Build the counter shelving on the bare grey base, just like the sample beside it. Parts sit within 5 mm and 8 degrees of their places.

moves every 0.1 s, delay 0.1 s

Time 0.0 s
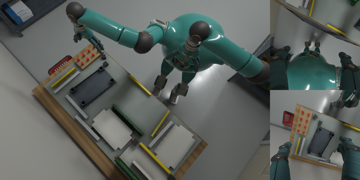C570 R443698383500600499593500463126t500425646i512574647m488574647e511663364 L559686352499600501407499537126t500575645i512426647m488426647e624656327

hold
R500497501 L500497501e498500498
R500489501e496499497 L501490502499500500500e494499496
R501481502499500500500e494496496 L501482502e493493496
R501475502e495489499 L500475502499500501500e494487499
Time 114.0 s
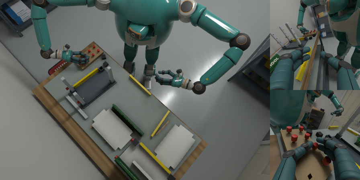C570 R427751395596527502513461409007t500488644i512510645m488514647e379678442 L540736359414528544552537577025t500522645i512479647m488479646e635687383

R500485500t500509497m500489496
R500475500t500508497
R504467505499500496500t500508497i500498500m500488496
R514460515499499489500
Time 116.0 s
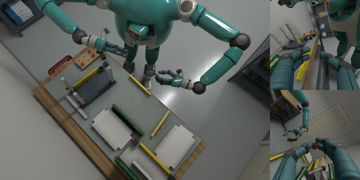C570 R496686363592514463497409459006t500488645i512509645m488513647e388659432 L540736359415528544552537577025t500522645i512479647m488479646e635687383

R531521503496505530500t500504498i500501500m500492497
R519523506497503528500
R511525507498502527500t500503499i500502501m500493497
R506522507499501523500t500504499m500492497
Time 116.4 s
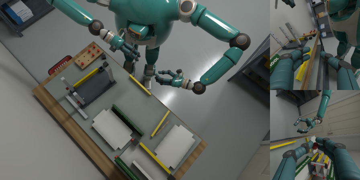C570 R506696365576549457534414462007t500487645i512510645m488513647e405636427 L540736359414528544552537577025t500522645i512479647m488479646e635687383

R502515505499501516500t500506498i500499500m500491497
R499509503500500510500
R498507502500500507500t500505498i500499499m500492497
R499506502500500506500i500501500
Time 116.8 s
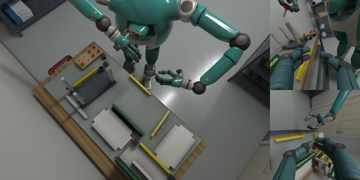C570 R505702367566561456548421462007t500487645i512509645m488513647e417625429 L540736359414528544552537577025t500522645i512479647m488479646e635687383

R499506503500499506500t500504499m500493498
R499506503500499507500
R499506503500500507500m500493497
R499506502500500507500
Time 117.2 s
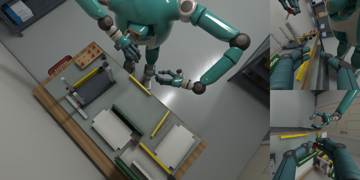C570 R505705368560567456556426463008t500487646i512510645m488513647e424619430 L540736359414528544552537577025t500522645i512479647m488479646e635687383

R499507502500500507500t500503499i500501501
R499507502500500507500m500494498e515493502
R497508502500500508500e507498499
R494511504501499512500i500501500e502501496
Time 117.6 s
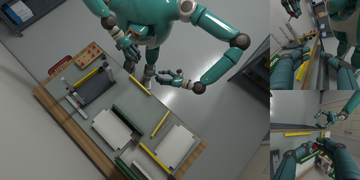C570 R504708368553572456562431463008t500487646i512511646m488513647e430616431 L540736359414528544552537577025t500522645i512479647m488479646e635687383

R492513507502498515500t500503499e500503494
R492515510502498516500t500502499m500495498e501503492
R492514508502499514500e503502491
R490514505502499516500t500503499m500494498e506502489
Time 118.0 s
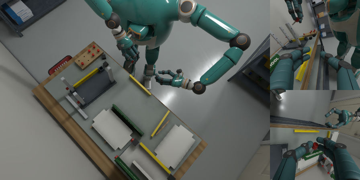C570 R500714371537583459576447462009t500486646i512512646m488513647e431617428 L540736359414528544552537577025t500522645i512479647m488479646e635687383

R483522507504498524500t500505498i500499500e511506480
R476531508507498531500m500493498e517511468
R474537505510499534500e524518456
R475541501512500530500e525528449
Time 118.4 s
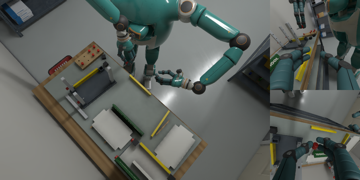C570 R490726374500595468591487461008t500487646i512511646m488513647e438622415 L540736359414528544552537577025t500522645i512479647m488479646e635687383

R482543496512503520500m500494498e521533452
R487535491509504511500
R487520489t500504499
R487505489501501501500
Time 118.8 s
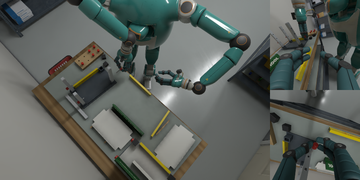C570 R483741372480596482590511458008t500487646i512511646m488513647e443633400 L540736358414528544552537577025t500522645i512479647m488479646e635687383

R492500493t500503499i500501500
R497500498m500495498
hold
Rt500503499
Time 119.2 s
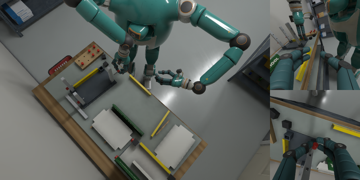C570 R481741370480596482590511457009t500487646i512512646m488513647e441634400 L540736359414528544552537577025t500522645i512479647m488479646e635687383

hold
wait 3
R499500499499499501500
R498500498
R497500497
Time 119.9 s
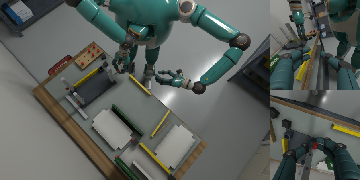C570 R480741370479596481590512458009t500487646i512512646m488513647e442634400 L540736359414528544552537577025t500522645i512479647m488479646e635687383

R497500497
R497500497500499500500
R496500496
R496500496
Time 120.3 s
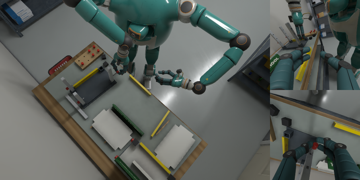C570 R479741368479596481590512459009t500487646i512512646m488513647e440634400 L540736359414528544552537577025t500522645i512479647m488479646e635687383

R496500496
R496499497
R496499497
R496500496
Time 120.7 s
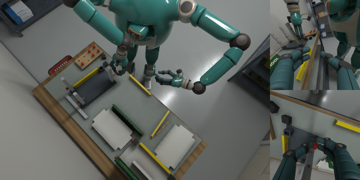C570 R477740367479596481590511459009t500487646i512512646m488513647e438634400 L540736359414528544552537577025t500522645i512479647m488479646e635687383

R496500496
R496500497
R496500497
R496500496
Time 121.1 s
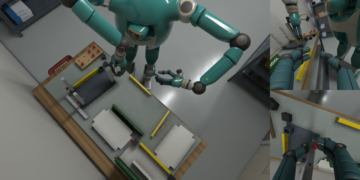C570 R475740365479596481590512459009t500487646i512512646m488513647e437635400 L540736359414528544552537577025t500522645i512479647m488479646e635687383

R496500496
R496500496
R496500497
R496500497
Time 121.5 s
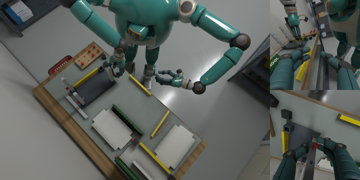C570 R474740363479596481590511459009t500487646i512512646m488513647e435636400 L540736359414528544552537577025t500522645i512479647m488479646e635687383

R496500497
hold
hold
hold
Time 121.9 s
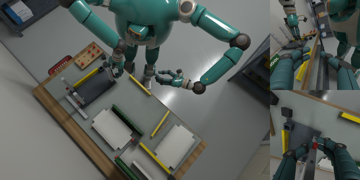C570 R473740363479596481590511459009t500487646i512512646m488513647e434636400 L540736359414528544552537577025t500522645i512479647m488479646e635687383

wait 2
Rt500502499m500496499 L507492496497502497500t500506500i500493500m500494500
R500500500500501500500t500501500m500499500 L517485490493505493500t500515500i500485500m500485500
Rt500499500i500501500m500501500 L530483483486509488500t500522500i500478500m500478500
R500501500500500500500t500497500i500503500m500502500 L540486477481512484500t500525500i500474500m500474500
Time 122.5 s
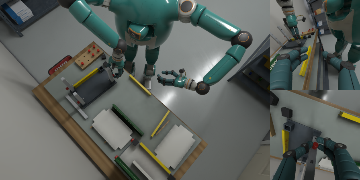C570 R473740363479596481590511458010t500486646i512512646m488514648e435636400 L547732355421541546561540569052t500536645i512466647m488466647e635682384

Rt500496500i500504500m500503500 L547490472478514481500t500523500i500473500m500473500
R500500500t500494499i500506500m500505499 L550496470478515480500t500526500i500475500m500473500
R502497502t500493499i500507500m500507499 L551500471477515480500t500524500i500481500m500481500
R505493504t500495500i500505501 L551502471477516479500t500515500i500488500m500488500e496485501
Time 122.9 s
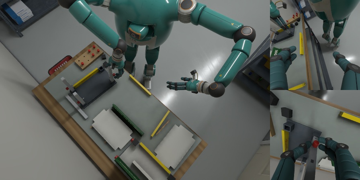C570 R473740363479596481590512458022t500480645i512518646m488519647e435636400 L569730342447575540583537541117t500568646i512434647m488434647e634675384

R509488508i500503501m500503500 L551503471477516479500i500492499m500492499e497486502
R511483510500499500500 L550505471477516479500t500503499i500495499e500489505
R507476509500498500500i500501500 L551508472476516479500t500501500
R501468507501496500500 L550509473476515479500
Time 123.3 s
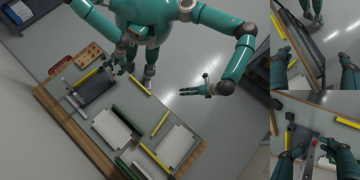C570 R477733367479596481591512459027t500477646i512521647m488522647e435631404 L592732329481596519598518510126t500575646i512426647m488426647e634670386

R495463504503492499500e479490522 L546510475478514481500
R490460502503489498500e472492526 L540508477481513483500
R486459500503488498500e470497525 L531507483486509488500
R484459498504487498500e471500523 L522505488491506492500
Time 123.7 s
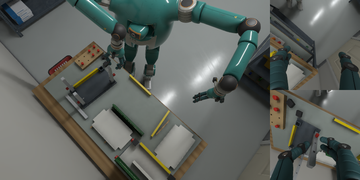C570 R473716368484597482596511474027t500477646i512521647m488522647e424628415 L610735319506600492599493491126t500575646i512426646m488426647e638669391

R483460496504487498500e475502520 L512504494496503496500
R483461495503488498500e479503518
R481462494503488498500e481504516
R479462493504487499500
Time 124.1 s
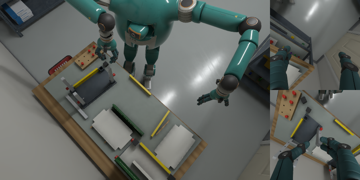C570 R465699366491598485599508493027t500477646i512521647m488522647e414630423 L613737318509599489599489488126t500575646i512426646m488426647e638670391

R478462492503487499500
R477466490504488498500 L500501500
R474468487504488498500
R471472484503487498500e496504499
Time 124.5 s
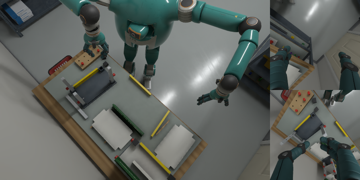C570 R455683362497599489599505512027t500477646i512521647m488522647e409632426 L613736317509599489599490488126t500575646i512426646m488426647e638670392

R470479481503487499500e498504497
R468485477503488499500e500506490
R466491474503488498500e501508486
R465494474503487498500
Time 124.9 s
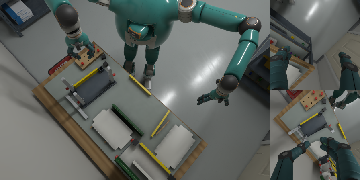C570 R441675353502600493595500531027t500477646i512521647m488522647e409635422 L613736317509599489599490488126t500575646i512426646m488426647e638669392

R465498474503487499500
R466499473503487499500
R468507474503487499500
R470515474503488498500
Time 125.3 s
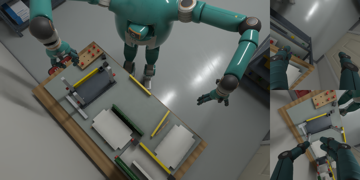C570 R427676342505600499587496549027t500477646i512521647m488522647e411640412 L613736317509599489599490488126t500575646i512426646m488426647e638670392

R475523476503488498500
R480531479503487499500e508519477
R485536481503487499500e508520479
R488538483502488498500e506521480
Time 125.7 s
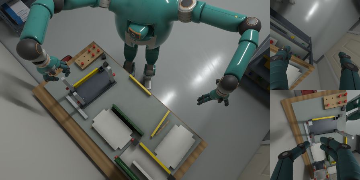C570 R417688332508600506577490564027t500477646i512521647m488522647e415649401 L613736317509599489599490488126t500575646i512426646m488426647e638669392

R491540484502491499500
R492539486501494499500
R494541487
R495542489
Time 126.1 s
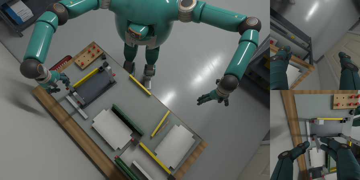C570 R414706326509599509570487571027t500477646i512521647m488522647e416659395 L613736317509599489599490488126t500575646i512426646m488426647e638669392

R496542490
R497542491e499518493
R498542492e500517493
R499542493
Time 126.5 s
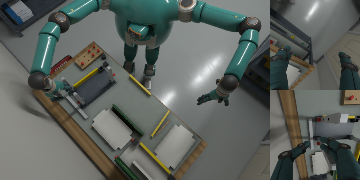C570 R412724322509599509570487570027t500477646i512521647m488522647e415668391 L613736317509599489599490488126t500575646i512426646m488426647e638670392

R499543494
R500542496
R500538498
R502532499
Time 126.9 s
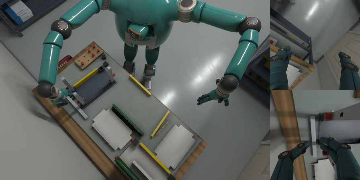C570 R412742320509599509570487570027t500477646i512521647m488522647e415677389 L613736317509599489599490488126t500575646i512426646m488426647e638670392

R502524500
R501516501e501504499
R500508501e501500499
hold
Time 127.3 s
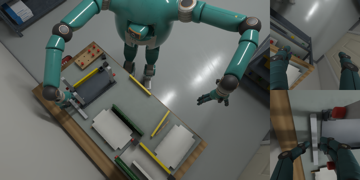C570 R413750320509599508570488570027t500477646i512521647m488522647e415680389 L613736317509599489599490488126t500575646i512426646m488426647e638669392

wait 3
R500500500
hold
hold
R500491500
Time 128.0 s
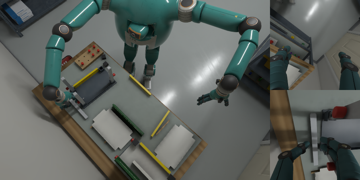C570 R413750320509599508570488570027t500477646i512521647m488522647e415680389 L613736317509599489599490488126t500575646i512426646m488426647e638669392

R500481500499500499500
R499470500498501499500
R499463502499502498500 L500500500
R499457503498504498500
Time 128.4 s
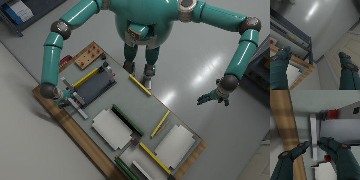C570 R413740320510599507571488570027t500477646i512521647m488522647e413674391 L613736317509599489599490488126t500575646i512426646m488426647e638669392

R500455503498505498500e496476509
R500455505499506497500e498477509
R500456507499507497500e497478511
R500455509499508498500
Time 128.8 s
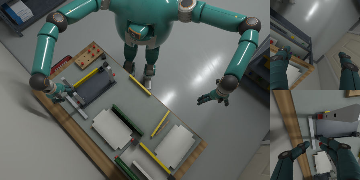C570 R413721322515599503576487564027t500477646i512521647m488522647e411664396 L613736317509599489599490488126t500575646i512426646m488426647e638670391

R500455510499510497500
R500457512500514497500
R500457513501516497500
R501457515501519497500e497478515
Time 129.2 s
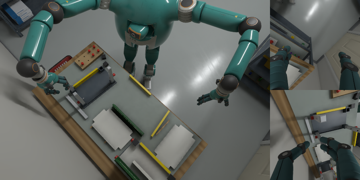C570 R413702327518598499585484550027t500477646i512521647m488522647e409656402 L613736317509599489599490488126t500575646i512426646m488426647e638670391

R501458516502524496500e498477516
R500460517504529496500
R501464517506532496500
R501470515507535496500
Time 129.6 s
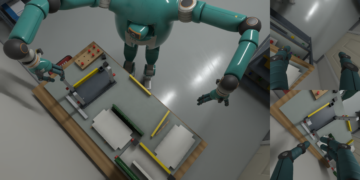C570 R413683334523597495597478514027t500477646i512521647m488522647e408647409 L613736317509599489599490488126t500575646i512426646m488426647e638670391

R501476512508536496500
R500482509508536496500
R501488506509536496500e502491506
R501493503510535496500e504492503
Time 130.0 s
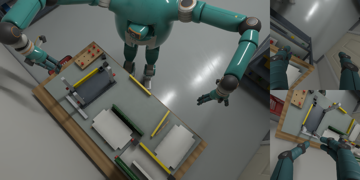C570 R413674339526596493588473460027t500477646i512521647m488522647e408643413 L613736317509599489599490488126t500575646i512426646m488426647e638670391

R501496500510536497500e504495501
R501501498510536498500e503497499
R500505496510536498500
R500510493510535499500
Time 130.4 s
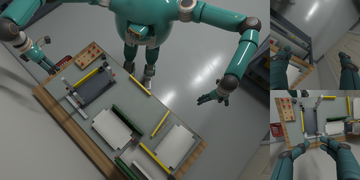C570 R414673339527596493553479418027t500477646i512521647m488522647e410642412 L613736317509599489599490488126t500575646i512426646m488426647e638669392

R500514490510535499500
R500519488510535500500
R500524486511536500500
R500530484510535501500
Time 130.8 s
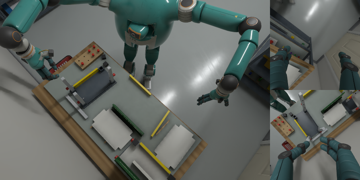C570 R414680335525597495503494400027t500477646i512521647m488522647e412645408 L613736317509599489599490488126t500575646i512426646m488426647e638669391

R499536483510533502500e503517484
R499541483509529503500
R499543483508525503500
R499541485506520504500
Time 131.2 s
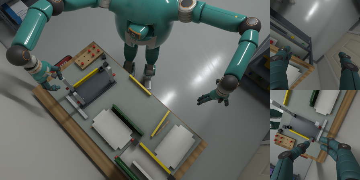C570 R413696327520598499458507410027t500477646i512521647m488522647e414653400 L613736317509599489599490488126t500575646i512426646m488426647e638670392

R499544487505516504500
R499544489504513504500
R499544491504510504500
R499544493504508503500
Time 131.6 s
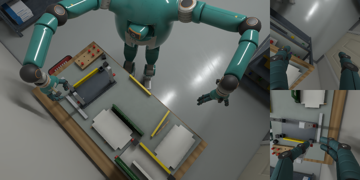C570 R413715322515599502437511423027t500477646i512521647m488522647e415662394 L613736317509599489599490488126t500575646i512426646m488426647e638670392

R500545494503506503500
R500545496503504503500
R501545498503502503500
R501540499502501502500
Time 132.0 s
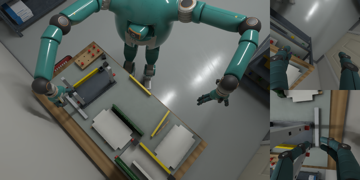C570 R413735320511599507431512429027t500477646i512521647m488522647e417672389 L613736317509599489599490488126t500575646i512426646m488426647e638670391

R501533500501501502500
R501525501
R502517501500500500500e502506498
R501509501
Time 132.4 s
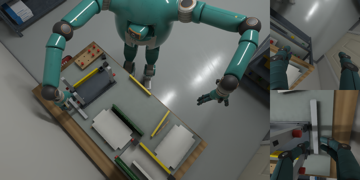C570 R413748320509599508430512430027t500477646i512521647m488522647e417677388 L613736317509599489599490488126t500575646i512426646m488426647e638670392

hold
hold
hold
hold
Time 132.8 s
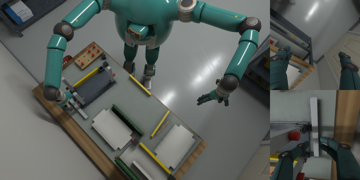C570 R413750320509599508430512430027t500477646i512521647m488522647e417677388 L613736317509599489599490488126t500575646i512426646m488426647e638670391

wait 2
R499496500
R499494501
R500498501
R500504501
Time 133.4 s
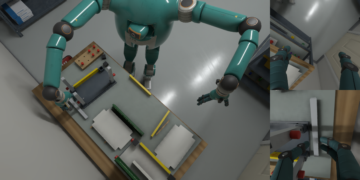C570 R413748320509599508430512430027t500477646i512521647m488522647e417676388 L613736317509599489599490488126t500575646i512426646m488426647e638669392

R500505501
hold
hold
hold
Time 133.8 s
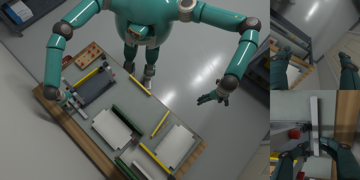C570 R413750320509599508430512430027t500477646i512521647m488522647e416677388 L613736317509599489599490488126t500575646i512426646m488426647e638670391

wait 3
R501505500
R501509500
R501513500
R501514500
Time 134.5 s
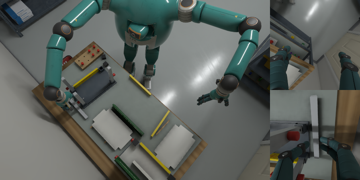C570 R413752320509599508430512430027t500477646i512521647m488522647e416679388 L613736317509599489599490488126t500575646i512426646m488426647e638670391

R501514500
R501512500
R500509500
R500506500
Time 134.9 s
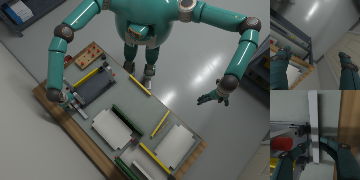C570 R414758320509599508430512430027t500477646i512521647m488522647e417682388 L613736317509599489599490488126t500575646i512426646m488426647e638670391

R500503500
hold
hold
hold
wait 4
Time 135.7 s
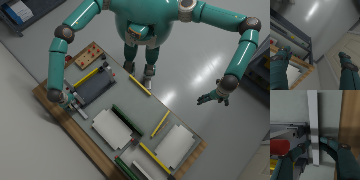C570 R414758320509599508430512430027t500477646i512521647m488522647e417682387 L613736317509599489599490488126t500575646i512426646m488426647e638670391

Rt500501500
Re495506502
hold
R499503500e493509503
Rt500508500i500493500m500492500e494509503
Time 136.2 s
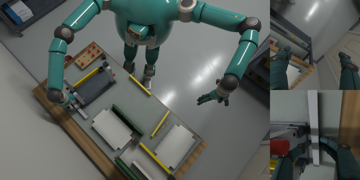C570 R414758320509599508430512430027t500477646i512521647m488522647e415684388 L613736317509599489599490488126t500575646i512426646m488426647e638670391

Rt500503499i500498499m500498499
Rt500511496i500492497m500492497
Rt500520492i500485495m500486495
Rt500525488i500481493m500481493
